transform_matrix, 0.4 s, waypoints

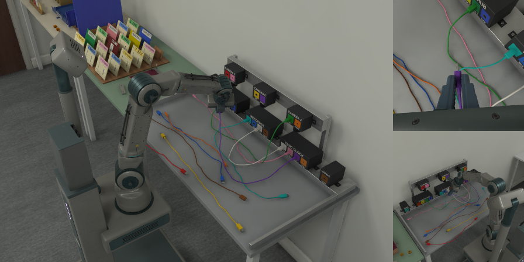R 546 71 170, 25 43 -87, 86 -52 -1, 9. Base. Camera -366 -1210 1279, 41 67 -62, 84 -54 -2
matrix: 0.450 0.857 0.252 0.546 0.742 -0.516 0.428 0.071 0.497 -0.005 -0.868 0.170; gripper: 0.009
base: 0.000 0.000 0.000

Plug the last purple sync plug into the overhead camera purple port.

matrix: 0.723 0.553 0.413 0.572 0.480 -0.833 0.275 0.033 0.497 -0.001 -0.868 0.214; gripper: 0.000
